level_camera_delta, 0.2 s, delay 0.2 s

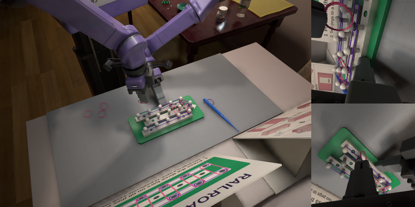R -44 507 415, 13 99 -2, 12 0 99, 2. L 17 580 451, 36 55 -75, -24 83 50, 0. Base. Camera 612, -1 79 61, 100 1 0

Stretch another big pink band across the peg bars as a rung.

R512502502500505499502 L500508500502500501500 B500500500
